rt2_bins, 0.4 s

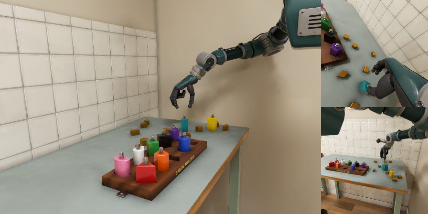R 508 -200 129, 1 0 -100, 86 51 1, 43, tips 15 17 124, 24 76 126, 6 76 125, -10 40 66, -21 39 60. Base. Camera 84 750 316, 49 -85 -18, -87 -49 -3

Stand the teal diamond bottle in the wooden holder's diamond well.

0 131 116 109 127 128 125 139 128 128 128 128 128 128 128 128 128 128 128 128 128 128 128 128 128 128
